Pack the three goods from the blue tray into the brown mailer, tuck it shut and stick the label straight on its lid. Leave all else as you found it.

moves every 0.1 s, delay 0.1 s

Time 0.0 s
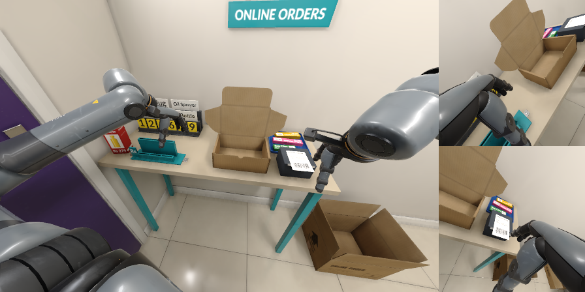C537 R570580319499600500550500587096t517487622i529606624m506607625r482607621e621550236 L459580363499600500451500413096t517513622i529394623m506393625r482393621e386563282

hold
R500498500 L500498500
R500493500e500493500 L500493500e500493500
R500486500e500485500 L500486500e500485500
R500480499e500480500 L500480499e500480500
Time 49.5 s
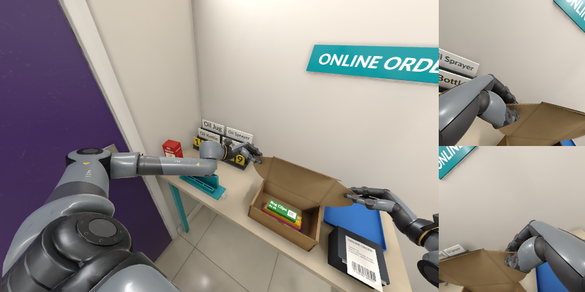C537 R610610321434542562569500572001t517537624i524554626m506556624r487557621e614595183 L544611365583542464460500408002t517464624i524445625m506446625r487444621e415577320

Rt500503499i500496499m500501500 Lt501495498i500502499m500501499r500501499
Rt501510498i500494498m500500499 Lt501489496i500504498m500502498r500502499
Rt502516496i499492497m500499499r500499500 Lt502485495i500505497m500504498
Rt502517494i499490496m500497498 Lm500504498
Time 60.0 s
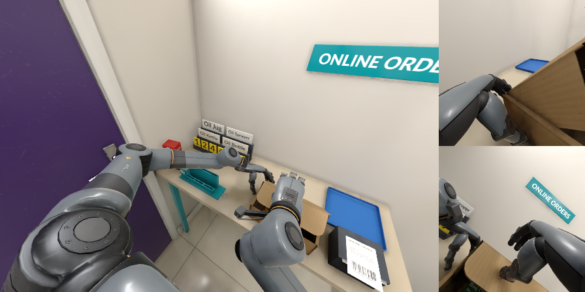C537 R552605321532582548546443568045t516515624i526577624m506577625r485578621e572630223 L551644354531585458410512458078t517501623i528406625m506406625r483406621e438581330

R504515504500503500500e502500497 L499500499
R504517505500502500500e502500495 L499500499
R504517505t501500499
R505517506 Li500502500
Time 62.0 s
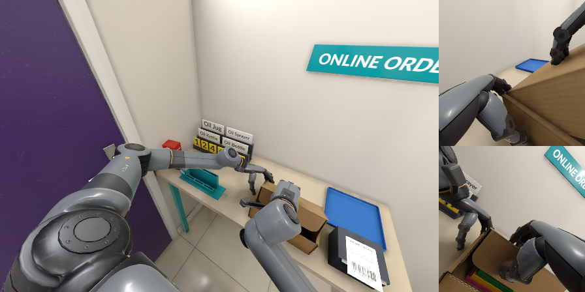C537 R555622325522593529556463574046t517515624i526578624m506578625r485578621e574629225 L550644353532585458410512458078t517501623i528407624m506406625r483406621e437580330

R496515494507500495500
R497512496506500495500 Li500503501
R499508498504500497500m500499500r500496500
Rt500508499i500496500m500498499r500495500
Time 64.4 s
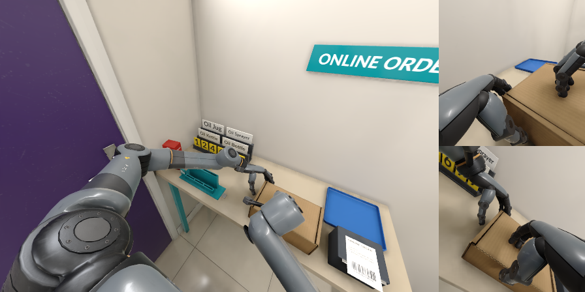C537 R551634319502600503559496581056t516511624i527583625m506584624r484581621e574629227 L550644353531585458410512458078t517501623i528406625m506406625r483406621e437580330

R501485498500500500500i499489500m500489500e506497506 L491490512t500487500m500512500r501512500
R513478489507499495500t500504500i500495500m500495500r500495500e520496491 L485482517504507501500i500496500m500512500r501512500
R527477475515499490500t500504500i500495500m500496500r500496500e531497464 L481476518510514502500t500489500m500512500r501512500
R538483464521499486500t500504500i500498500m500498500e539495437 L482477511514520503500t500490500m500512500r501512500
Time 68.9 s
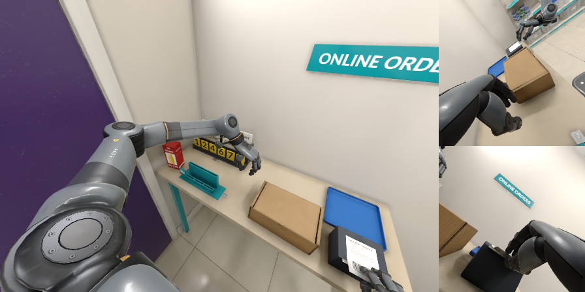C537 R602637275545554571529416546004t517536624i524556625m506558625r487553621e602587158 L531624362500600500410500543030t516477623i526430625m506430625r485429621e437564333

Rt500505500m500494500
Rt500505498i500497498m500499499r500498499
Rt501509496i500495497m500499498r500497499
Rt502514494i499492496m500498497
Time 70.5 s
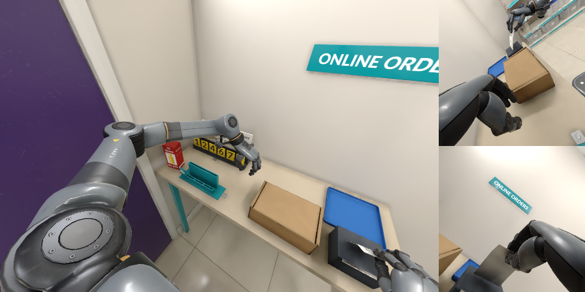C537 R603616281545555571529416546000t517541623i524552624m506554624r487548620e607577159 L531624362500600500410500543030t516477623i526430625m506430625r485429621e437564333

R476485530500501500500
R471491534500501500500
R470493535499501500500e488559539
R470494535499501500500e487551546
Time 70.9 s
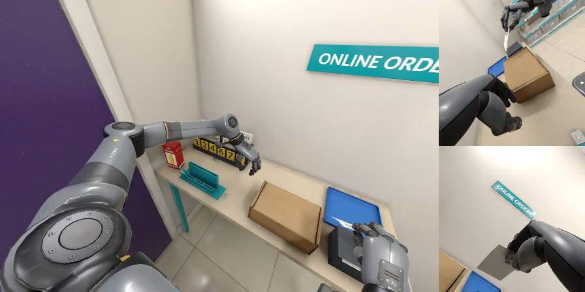C537 R593609294546555569531417546000t517541623i524552624m506554624r487548620e604596167 L531624362500600500410500543030t516477623i526430625m506430625r485429621e437564333

R470494535e484543548
R470495535500501500500e482537550
R470495535499501501500e481531552
R469494535e479525551
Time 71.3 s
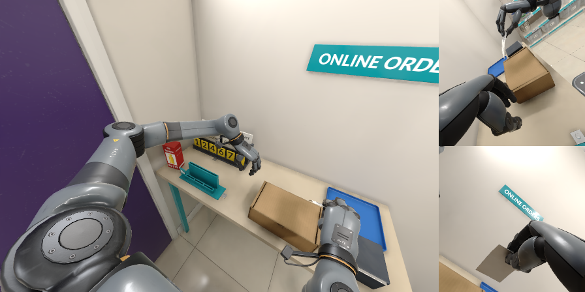C537 R579607310547556568532417546000t517541623i524552624m506554624r487548620e598617188 L531625362500600500410500543030t516477623i526430625m506430625r485429621e437564333

R470494534e478519549
R476495528500501500500e482512539
R483497519e486506528
R491498510
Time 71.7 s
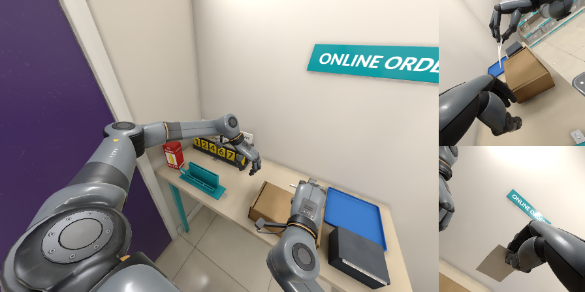C537 R568605323548557567533418547000t517541623i524552624m506554624r487548620e589625209 L531624362500600500410500543030t516477623i526430625m506430625r485429621e437564333

hold
hold
hold
R499506499500500501500 L505501496
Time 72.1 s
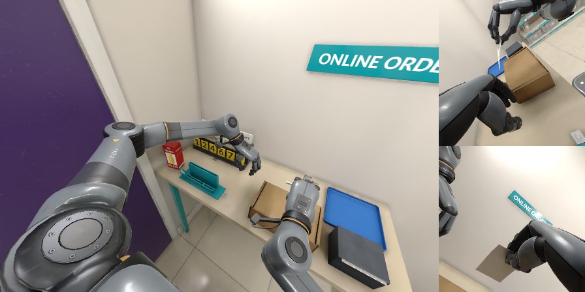C537 R566604325548557567533418547000t517541623i524552624m506554624r487548620e586626213 L531624362500600500410500543030t516477623i526430625m506430625r485429621e437564333

R498512498501501502500 L511501492
R497519497502502503500 L517501486
R497524497502503503500 L522501483
R498523497502502502500 L525502481
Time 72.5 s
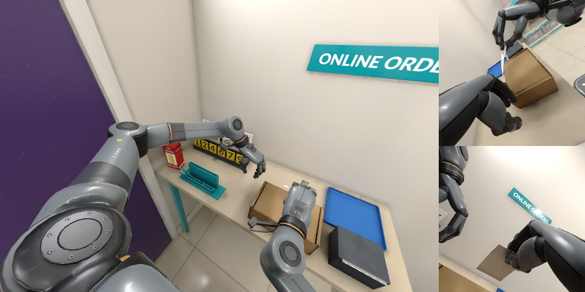C537 R565611324547557567537418544000t517541623i524552624m506554624r487548620e585627211 L537625358500600500410500543030t516477623i526430625m506430625r485429621e439564334

R499519498501501501500 L525502482
R498516497501501501500 L524502481
R496514495e501500496 L524501481
R495513493 L525501481
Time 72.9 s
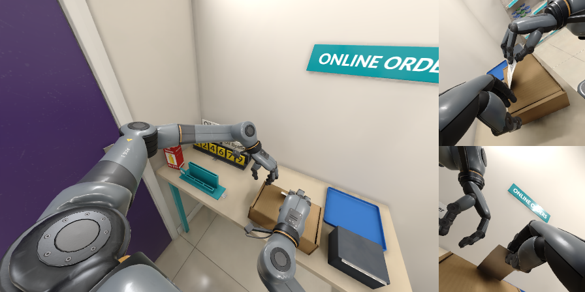C537 R564619323548557567539418542000t517541623i524552624m506554624r487548620e583628208 L548626350500600500410500543030t516477623i526430625m506430625r485429621e445565335

R495513492 L526503480
R495514492 L529504479
R495514493 L530505479500499500500
R496515494 L530506479
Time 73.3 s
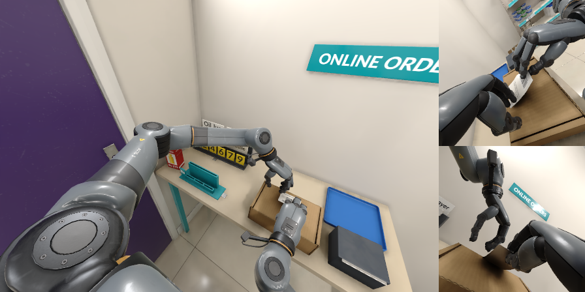C537 R562625320548557567539418542000t517541623i524552624m506554624r487548620e583628206 L560627341500600500410500543030t516477623i526430625m506430625r485429621e454566336

R497514495 L528506480
R498510497 L521511485
R498506498 L512515491
L505513496
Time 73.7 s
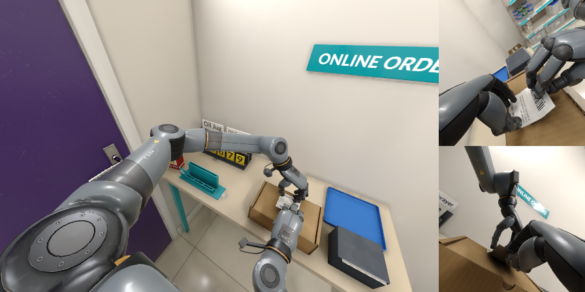C537 R560630318548557567539418542000t517541623i524552624m506554624r487548620e582628204 L570631333499600500409500542030t516477623i526430625m506430625r485429621e464568336

R499501500 L502509499
L500507500
Lt500498500
L499506500
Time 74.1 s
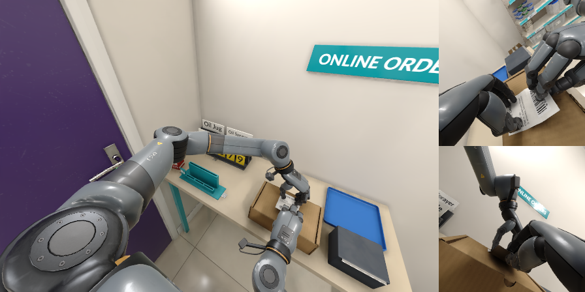C537 R561631318548557567539418542000t517540623i524552624m506554624r487548620e583628204 L572634333500600500409500542031t517478623i526431625m506430624r485429621e467569336

Lt500497500i500499500
Rt501508498i500495498m500498500
Rt500503499i500498499m500499500
R499499500t500499500i500501500m500501500r500501500 L499505500t500496500m500499501
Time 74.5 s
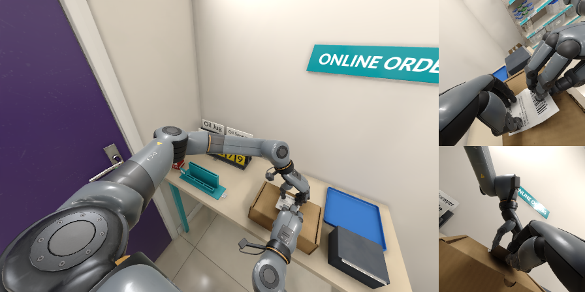C537 R561630318548557567539418542000t516541623i524553624m506555624r487548620e583628204 L572634333500600500409500542031t517478624i526430625m506430624r485429621e466569336

R499499499t500498500i500501500r500502500
R499500499t501498500i500502500m500502500r500503500
R499500499t501498500i500503500m500503500r500503500 Lt500495500
R499500498t501494500i501507500m500506500r499507500 Lm500498501
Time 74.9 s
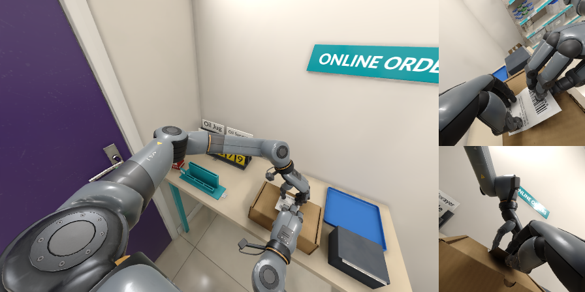C537 R560630318548557567539418542001t516538624i524554624m506556624r487551620e583628203 L572633333500600500409500542031t517478624i526430625m506430624r485429621e466569336

R498499497t501491499i501509500m500507500r499509500
R496498495t501491499 Lt500495499
R493498491t501493499r499508501 Lt500496499
R493497487t500495500
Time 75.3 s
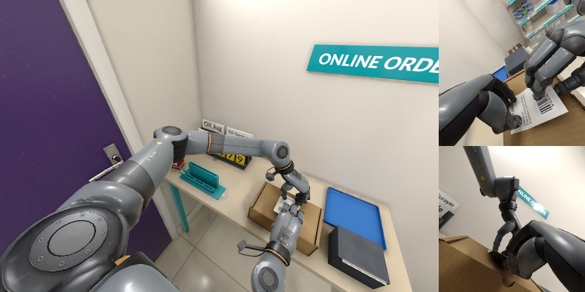C537 R559630316548557567539418542017t517529623i525563624m506563624r486559620e582628203 L572633332500600500409500542027t518473624i526430625m506430624r485429621e466569336

R499494482 Lt499501500
R507492477e512492481
R515492475499500500500t499500500 Lt499503500
R519492477t499502500m500501500 Lt499503500
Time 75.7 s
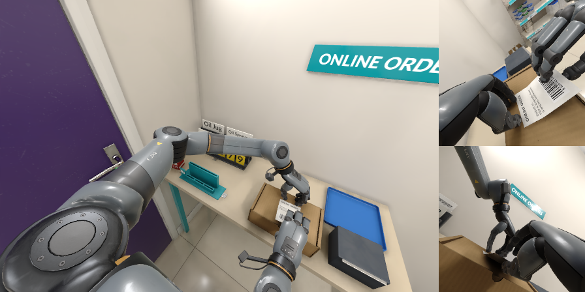C537 R560627308548557567539418542022t517525623i525564624m506563624r486564621e584627197 L572634332500600500409500542026t517473623i526430624m506430624r485429621e466569336

R517494482 Lt499503500
R512495489t500503500 Lt499503500
R506498495 Lt499504501m500497502
Rt500502500
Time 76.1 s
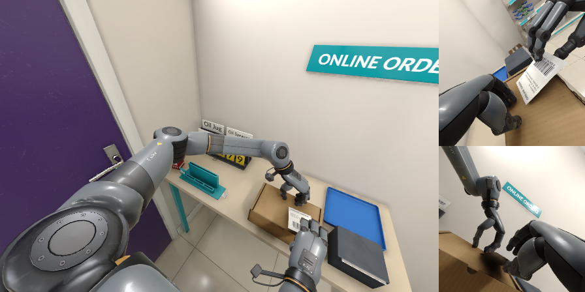C537 R566625301547557567539418542020t517528623i525564624m506564624r486564621e590622188 L572634332501600500409500542028t517475623i526430625m506431624r485429621e466570336

Lm500496502
Rt500502501 Lt500504501
hold
hold
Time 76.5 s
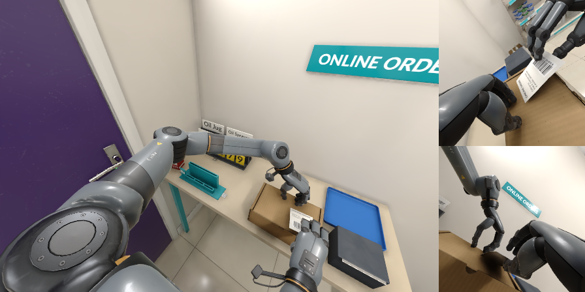C537 R566625301548557567539418542018t517529624i525564624m506564624r486564621e590622188 L572634332501600500409500542028t517475624i526430625m506431624r485429621e466569336

Lm500495501
R501501502 Lt500504500
hold
Rt499499499 Lt500505500
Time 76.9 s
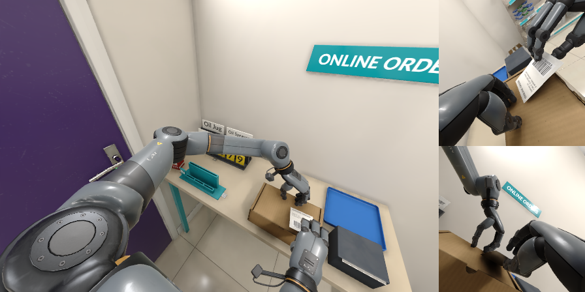C537 R567625301548557567539418542017t517530624i525564624m506564624r486564621e590622188 L572634332500600500409500542029t517476623i526430625m506430624r485429621e466569336

hold
Lm500496502
Rt500499500 Lt499503501
Ri500499500m500499500r500498500 Lt500499500i500501500m500498501
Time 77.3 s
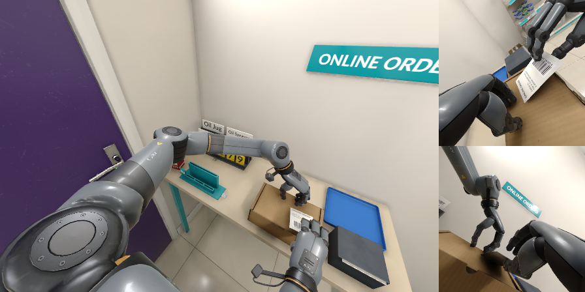C537 R567625301548557567539418542018t516529623i525564624m506564624r486564621e590622188 L572634332500600500409500542031t517478623i526430625m506430624r485429621e466569336

R500499501i500496500m500496500r500495500 L499500501t500494499i500503499m500501500
R500497502 L498495502t500493499i500504500
R500495502i500496500m500496500r500495500 L493488505t500500501i500499500m500501500
R500494501i500496500m500496500r500495500 L486482509t500503501
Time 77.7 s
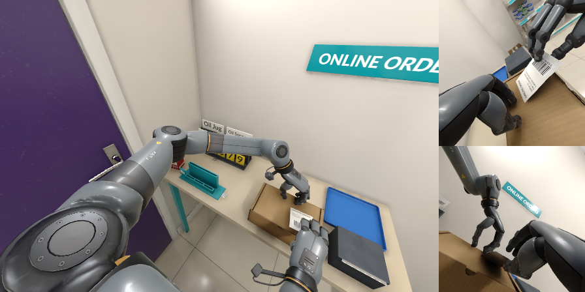C537 R566624301548557567539418542015t516529623i525560624m506561624r486559621e590622188 L571632333500600500409500542025t517473623i525433624m506430624r485429621e466569336

R500494502i500496500m500496500r500495500 L478485514
R501493503i500496500m500496500r500495500 L472491518
R501493503i500495500m500496500r500496500 L469495520499499500500
R501495503i500495500m500496500 L470496520
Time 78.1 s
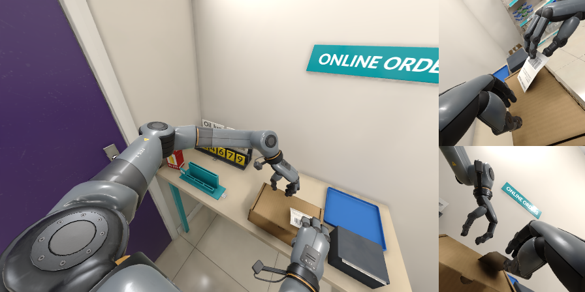C537 R567621302548557567539418542010t516529623i524556625m506556624r487554621e590622189 L561627339500600500409500542030t517477624i526430624m506430625r485429621e457566337

R501497502m500495500 L476496516500499500500
Rt501505499i500499499m500501500r500498500 L482497511
Rt501509498i500498498m500501499r500498500 L491498506
R501499500t501511497i500497498m500501499
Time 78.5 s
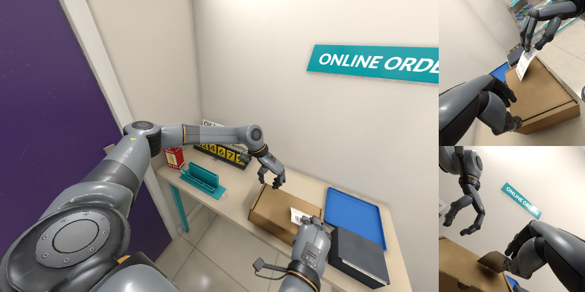C537 R567620303548557567539418542005t517531623i524552624m506553624r487551621e590622190 L551625346500600500409500541030t517477624i526430624m506430625r485429621e448565336

R501496501t501508498i500498499m500499499
R500491503i500498500m500498500r500499500
R500485507i500497499e501502510
R499480511i500496499r500498500e501504515
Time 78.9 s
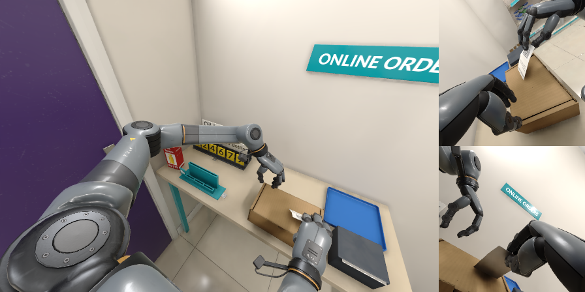C537 R567618304548557567539418543000t517537622i524551623m506553624r487550621e590623190 L551625346500600500409500541030t517477624i526430624m506430625r485429621e447565336

R497483517t500505499m500498499
R495491523
R494497526i500496499
R493499526r500499500 L499500500
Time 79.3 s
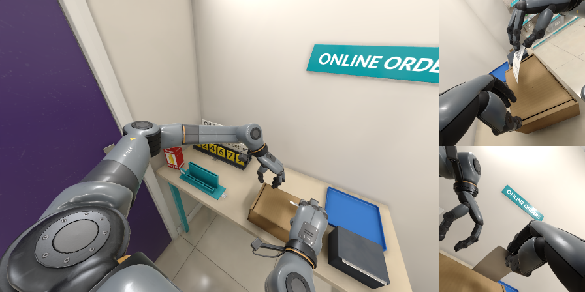C537 R566612312548557567539418542000t517537622i524550624m506553624r487548621e588625199 L551625346500600500409500541030t517477624i526430624m506430625r485429621e448565336

R494500522i500495498m500498499
R495500516t501506498
R497500508
hold
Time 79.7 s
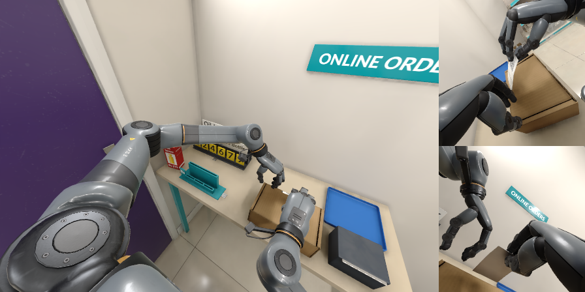C537 R563612321548557567539418543000t517537622i524550624m506553624r487547621e584628208 L551625346500600500409500541030t517477624i526430624m506430625r485429621e447565336

hold
hold
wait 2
R500499499
hold
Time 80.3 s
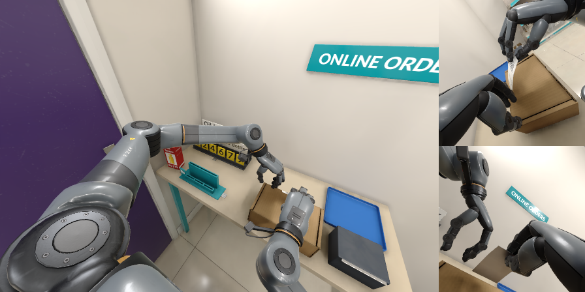C537 R563612321547557567539418543000t517537622i524550624m506553624r487547621e584628209 L551625346500600500409500541030t517477624i526430624m506430625r485429621e447565336

hold
R502504502500502500500
R503508504499504499500
R502511503499504499500
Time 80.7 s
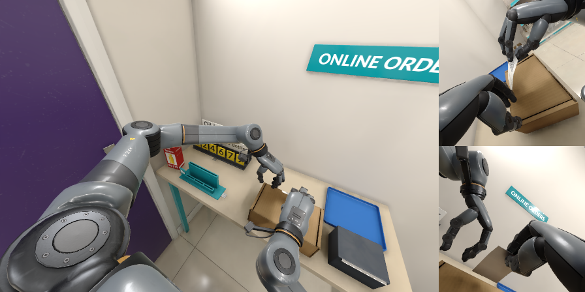C537 R564612321548557566539418542000t517537622i524550624m506553624r487547621e584628209 L551625346500600500409500541030t517477624i526430624m506430625r485429621e447565336

R500513501 L501500499
R498514497500501500500e501500497 L506501496
R496514493 L512502491
R495513492 L519503486
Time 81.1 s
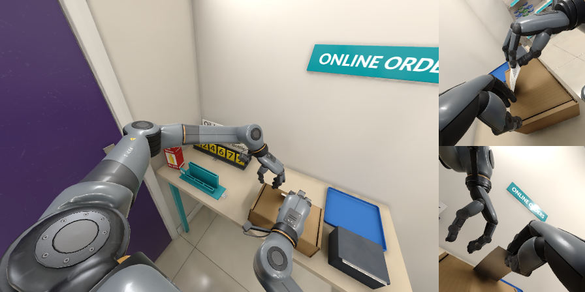C537 R564618321551557564540418541000t517537622i524550624m506553624r487547621e583628210 L552625345500600500409500541030t517477624i526430624m506430625r485429621e448565336

R495514492 L524503483
R495515493 L526504481
R496515494 L527505481
R497514495 L525507483
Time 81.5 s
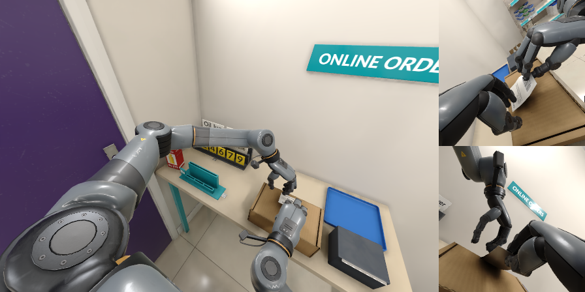C537 R562624318551557564540418541000t517537622i524550624m506553624r487547621e582629206 L562627338500600500409500541030t517477624i526430624m506430625r485429621e456566336

R498513496 L522509485
R498510498 L514512491500499500500
R499507499 L505514496
L500512500
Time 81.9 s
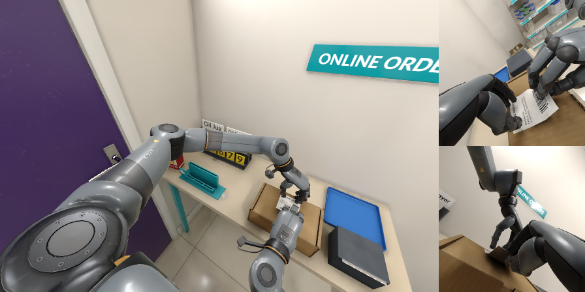C537 R560629316551557564540418541000t517537622i524550624m506553624r487547621e581629205 L571631332500600500409500541030t517477624i526430624m506430625r485429621e465568336

R499501500 L500508501
L499506500
L499505500
L498498499m500499500
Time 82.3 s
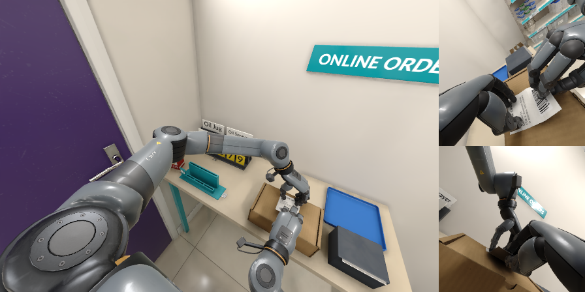C537 R561630316552557564540418541000t517537622i524550624m506553624r487547621e581629205 L572633332500600500408500540030t517477624i526430624m506431624r485429621e466569336

L497492497
L495491493
L492497489
L494507491
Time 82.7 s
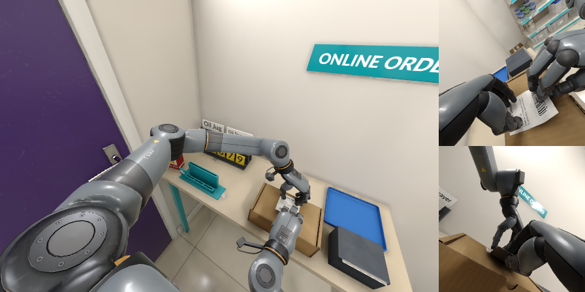C537 R560630316551557564540418541000t517537622i524550624m506552624r487547621e581629204 L570631330500600500408500540030t517477624i526430624m506430624r485429621e464567336

L497514496
L499510498
Ri500495498m500498500r500498499
Rm500499500 L499507500
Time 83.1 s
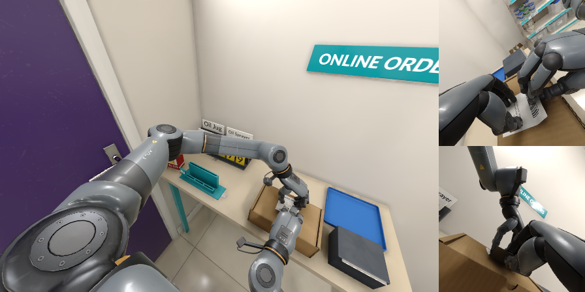C537 R561630316551557564540418541000t517537622i524549623m506552624r487548622e581629204 L569633328500600500408500540031t517477624i526430624m506430624r485429621e463568336

Lt500499500
Rm500499500
hold
Rt501505499i500497499r500498499 Lm500501501
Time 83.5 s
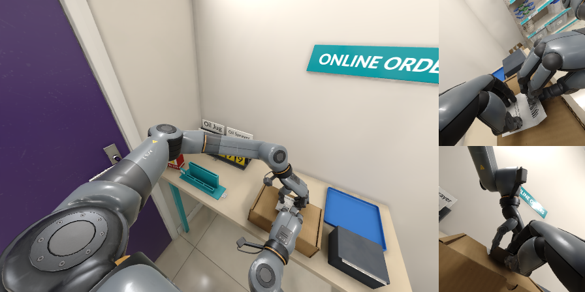C537 R561630317551557564540418541000t517536622i524549623m506552624r487548622e581629205 L569633328500600500408500540031t517477624i526430624m506430624r485429621e463568336

Rt500502500i500499500r500499500
R501498500t500499500i500501500m500501500r500501500 Lt499498500
Rt500499500i500501500m500502500r500502500
R501498500t500498500i500502500m500503500r500503500
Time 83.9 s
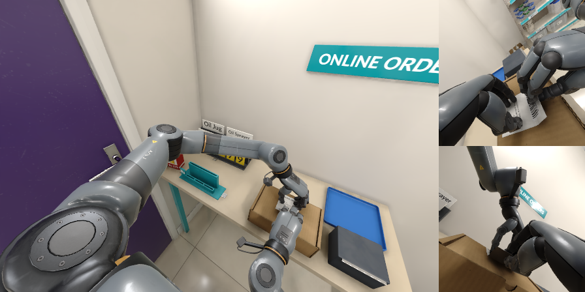C537 R561630317551557564540418541000t518535623i524549623m506552624r487548622e581629205 L569633328500600500408500540031t517478624i526430624m506430625r485429621e463568336

R500498500t500498499i500503500m500503500r500503500
R500498500t499498499i500504500m500504500r500504500
Rt499499499 Lt500497499
hold
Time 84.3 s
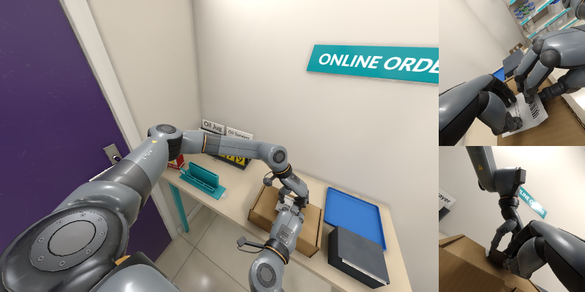C537 R561629317552557564540418541008t517530623i524553623m506556624r487552621e581629205 L569633328500600500408500540031t517477624i526430624m506430625r485429621e463568336

R499499498i500501500 Lm500499500
R497500496
R496500495t500502499 Lt500497500
R495499493
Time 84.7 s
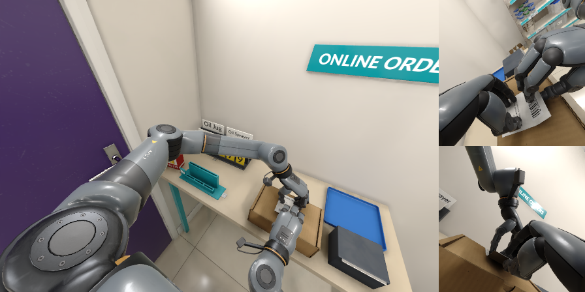C537 R560629316552557564540418541011t517528623i524554623m506558624r487554622e581629204 L569633328500600500408500540030t517477623i526430624m506430624r485429621e462568336

R494499491t500504498 Li500501500m500501500
R494499490e501499496 Lt500496500i500503500m500502500
R493499491t500505498
R494499493t500505499 Lt499499500m500499501
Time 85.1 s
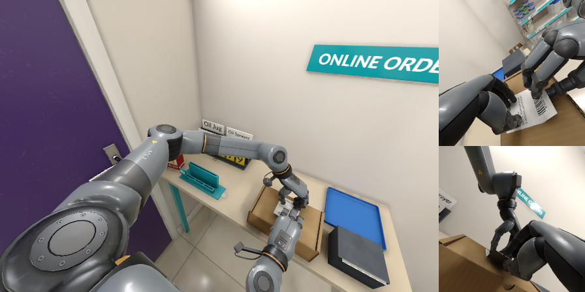C537 R558629312552557564540418541010t517529622i524554623m506558624r487554622e581629203 L569634328500600500408500540024t518473623i525431624m506432624r485429621e463568336

R496499495 Lt498501500
Rt500506499 Lt498502500i500499500
hold
Lt498503501
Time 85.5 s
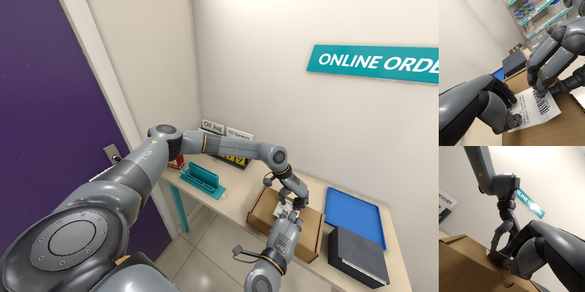C537 R557630311552557564540418541009t517531623i524554623m506558624r487554622e581629202 L569634328500600500408500540023t519472623i525432624m506433624r485429621e462568336

hold
Li500498501
R498499498 L499507501
R498499497t500501500i500502501m500501500r500501500 Li500499500
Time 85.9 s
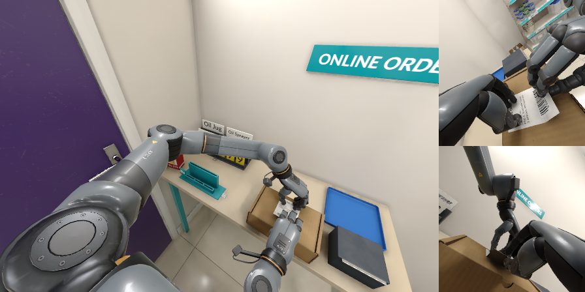C537 R557629311552557564540418541006t517533622i524554623m506558624r487554622e581629202 L569634328500600500408500540023t519472623i525432625m506433624r485429621e463568337

R498501497t500498501i501506501m500504500r499506500 Lt498504500m500498501
R498502498i501507501r499507499
R498501498t500499501r499507500
R498501497t500499501
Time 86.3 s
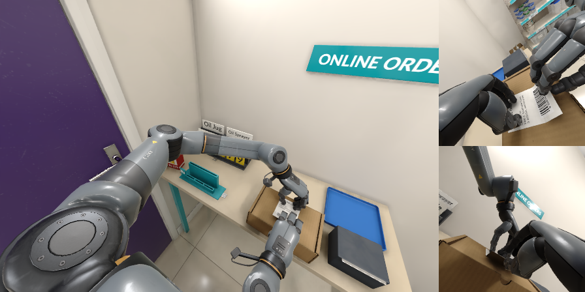C537 R556629309551557564540418541012t517532623i525560624m506561624r486559621e580629201 L569634328500600500408501540024t518473623i525431624m506433624r485429621e463568337

R498501497m500501500r500502500
R498501497i500501500
R498501498
hold
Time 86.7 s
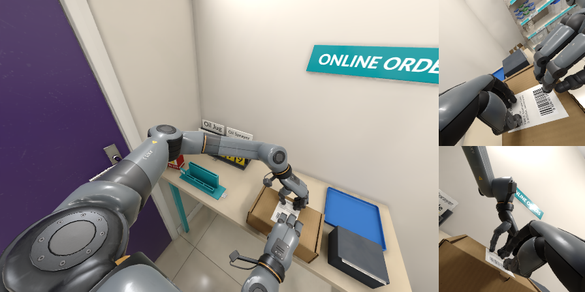C537 R554629308551557564540418541014t517531623i525562625m506562624r486562621e580629200 L569634328501600500408501540024t518473623i525431624m506433624r485429621e463568337

hold
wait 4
R501501502
hold
hold
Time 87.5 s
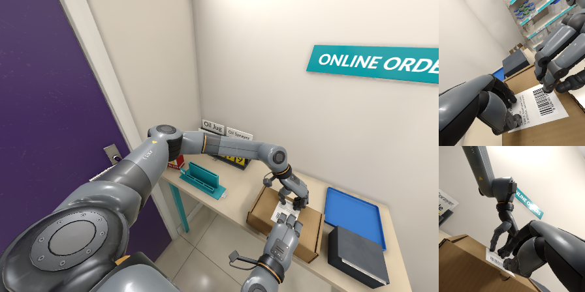C537 R554630308552557564540418541014t517531623i525562625m506562624r486562621e580629200 L569634328501600500408501540024t518473623i525431624m506433624r485429621e463568337

R500500501
R501499500t500497500i500503500m500503500r500503500 L499505501500501501500
R503496494t500491500i501509500m500509500r499509500 L500498499500503501500
R507492486t500486500i501514500m500513500r499509500 L500490494500504501500
R513488477t500483500i502517500m500517500r499512500 L491490480500503500500i500499500m500498500
